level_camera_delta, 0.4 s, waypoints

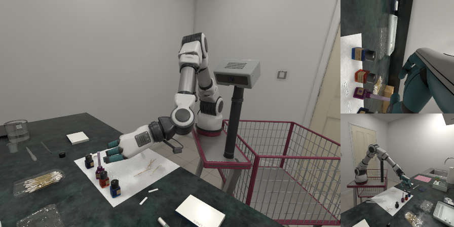R -165 278 459, -81 48 34, -43 -8 -90, 19, tips 17 23 107, 17 71 108, 6 43 74, -10 40 66. Camera 379, 1 29 96, 100 -4 0

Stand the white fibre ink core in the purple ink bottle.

R518484493500500498506t499496500i499504500m500500500r500500500
